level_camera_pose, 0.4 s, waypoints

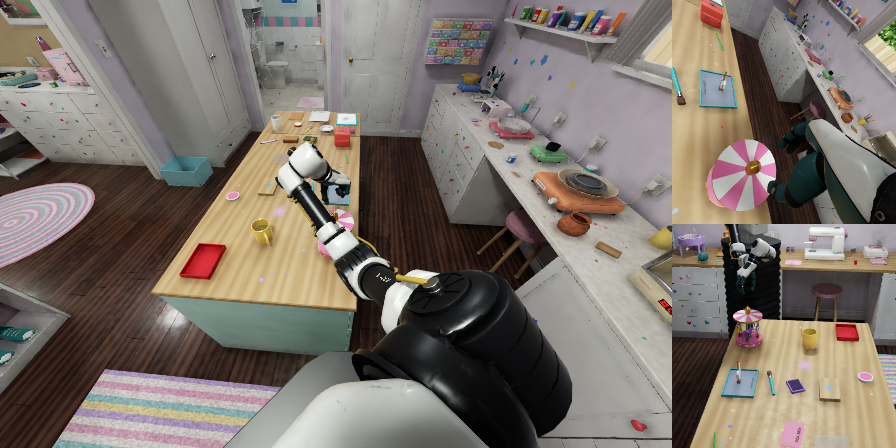R -7 505 605, 0 100 0, 74 0 67, 50, tips 15 15 124, 24 79 125, 6 79 125, -10 40 66, -21 39 60. Base. Head -44 47. Camera 803, 0 73 69, 100 0 0
R498626401500600500574500567050t500500500i500500500m500500500r500500500l500500500 B500500500 E500500

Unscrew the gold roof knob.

R499637404500600500574500567036t501513499i499493500m500494499r500500499l499499500
